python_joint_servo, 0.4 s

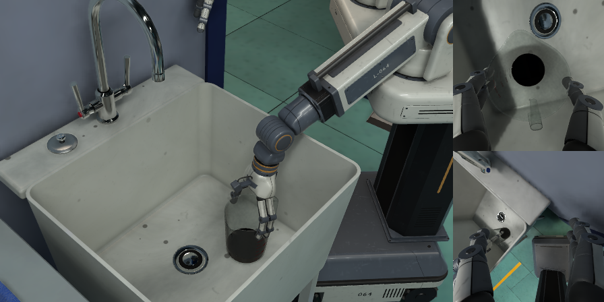R joints -15 106 34 9 -84 111, 547 8 461, 31 25 -92, -4 -96 -28, 126, tips 0 -75 146, 12 74 147, -12 74 147. L joints 27 64 16 0 -52 90, 444 372 131, 18 10 -98, 46 -89 0, 111, tips 0 66 146, 12 -62 147, -12 -62 146. Torso joints 603. Camera 598 1242 1140, -8 -74 -67, -100 7 4
right.servo_j([-0.269, 1.845, 0.034, 0.164, -1.471, 1.939])
right.gripper.move(0.126)
right.move_thumb(0.000, -0.075, 0.146)
right.move_index(0.012, 0.074, 0.147)
right.move_middle(-0.012, 0.074, 0.147)
left.servo_j([0.472, 1.114, 0.016, -0.003, -0.904, 1.575])
left.gripper.move(0.111)
left.move_thumb(0.000, 0.066, 0.146)
left.move_index(0.012, -0.062, 0.147)
left.move_middle(-0.012, -0.062, 0.146)
torso.move(0.603)

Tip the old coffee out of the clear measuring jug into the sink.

left.servo_j([0.464, 1.204, 0.016, -0.041, -1.007, 1.579])
left.gripper.move(0.096)
left.move_thumb(0.000, 0.042, 0.150)
left.move_index(0.012, -0.039, 0.149)
left.move_middle(-0.012, -0.037, 0.148)
